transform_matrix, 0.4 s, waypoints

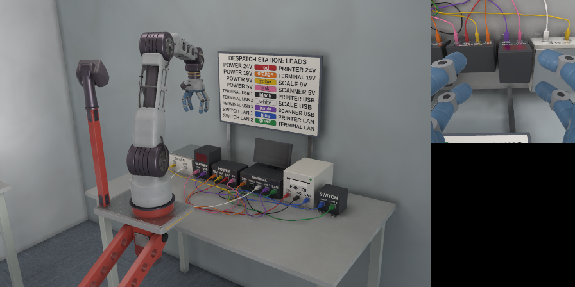R 769 130 1189, -1 0 -100, 9 100 0, 69, tips 18 -43 146, 18 42 147, -18 43 147, -18 -43 147. Base. Camera -838 -1025 1661, 80 52 -31, 54 -84 -4
matrix: -0.995 0.095 -0.006 0.769 0.095 0.996 -0.002 0.130 0.005 -0.003 -1.000 1.189; gripper: 0.069; thumb: 0.018 -0.043 0.146; index: 0.018 0.042 0.147; middle: -0.018 0.043 0.147; ring: -0.018 -0.043 0.147
base: 0.000 0.000 0.000

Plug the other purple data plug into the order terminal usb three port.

done
